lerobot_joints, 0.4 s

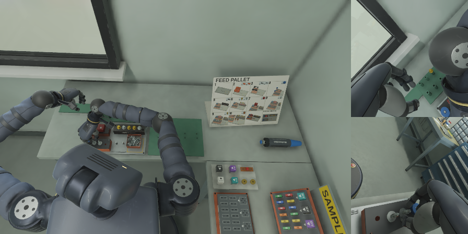R joints 77 -3 -87 67 109 -71 -69, 442 169 71, 4 1 -100, -66 75 -2, 8, tips 15 30 124, 15 63 125, 7 43 70, -10 41 62, -21 39 57. L joints 89 58 -78 112 71 -66 35, 560 201 227, 8 -3 -100, -92 37 -8, 24, tips 16 -27 125, 24 -66 125, 6 -66 126, -10 -40 66, -21 -39 60. Torso joints 680. Camera -82 -153 1062, 54 -10 -84, -11 -99 5
{"right_j1.pos": 77.2, "right_j2.pos": -3.2, "right_j3.pos": -87.2, "right_j4.pos": 66.9, "right_j5.pos": 109.2, "right_j6.pos": -70.5, "right_j7.pos": -68.5, "right_grip.pos": 8, "right_thumb_x.pos": 15.2, "right_thumb_y.pos": 30.4, "right_thumb_z.pos": 124.2, "right_index_x.pos": 15.1, "right_index_y.pos": 63.4, "right_index_z.pos": 125.4, "right_middle_x.pos": 6.6, "right_middle_y.pos": 43.4, "right_middle_z.pos": 70.2, "right_ring_x.pos": -10.0, "right_ring_y.pos": 41.3, "right_ring_z.pos": 62.2, "right_little_x.pos": -21.4, "right_little_y.pos": 39.2, "right_little_z.pos": 57.1, "left_j1.pos": 88.7, "left_j2.pos": 58.1, "left_j3.pos": -77.5, "left_j4.pos": 112.3, "left_j5.pos": 70.6, "left_j6.pos": -65.7, "left_j7.pos": 35.4, "left_grip.pos": 25, "left_thumb_x.pos": 15.6, "left_thumb_y.pos": -27.4, "left_thumb_z.pos": 124.8, "left_index_x.pos": 24.2, "left_index_y.pos": -65.8, "left_index_z.pos": 125.4, "left_middle_x.pos": 6.1, "left_middle_y.pos": -66.5, "left_middle_z.pos": 125.5, "left_ring_x.pos": -10.0, "left_ring_y.pos": -40.0, "left_ring_z.pos": 66.2, "left_little_x.pos": -21.1, "left_little_y.pos": -39.0, "left_little_z.pos": 59.5, "t1.pos": 679.7}

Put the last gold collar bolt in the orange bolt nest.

{"right_j1.pos": 78.8, "right_j2.pos": -2.5, "right_j3.pos": -85.9, "right_j4.pos": 68.4, "right_j5.pos": 109.7, "right_j6.pos": -71.9, "right_j7.pos": -67.1, "right_grip.pos": 9, "right_thumb_x.pos": 15.2, "right_thumb_y.pos": 31.0, "right_thumb_z.pos": 124.2, "right_index_x.pos": 14.9, "right_index_y.pos": 63.2, "right_index_z.pos": 125.3, "right_middle_x.pos": 5.7, "right_middle_y.pos": 43.8, "right_middle_z.pos": 73.5, "right_ring_x.pos": -10.0, "right_ring_y.pos": 41.2, "right_ring_z.pos": 64.8, "right_little_x.pos": -21.3, "right_little_y.pos": 39.2, "right_little_z.pos": 58.7, "left_j1.pos": 88.7, "left_j2.pos": 58.1, "left_j3.pos": -77.5, "left_j4.pos": 112.4, "left_j5.pos": 70.6, "left_j6.pos": -65.8, "left_j7.pos": 35.5, "left_grip.pos": 25, "left_thumb_x.pos": 15.8, "left_thumb_y.pos": -26.8, "left_thumb_z.pos": 124.7, "left_index_x.pos": 24.2, "left_index_y.pos": -66.3, "left_index_z.pos": 125.3, "left_middle_x.pos": 6.1, "left_middle_y.pos": -66.5, "left_middle_z.pos": 125.5, "left_ring_x.pos": -10.0, "left_ring_y.pos": -40.0, "left_ring_z.pos": 66.2, "left_little_x.pos": -21.6, "left_little_y.pos": -39.1, "left_little_z.pos": 59.0, "t1.pos": 679.7}
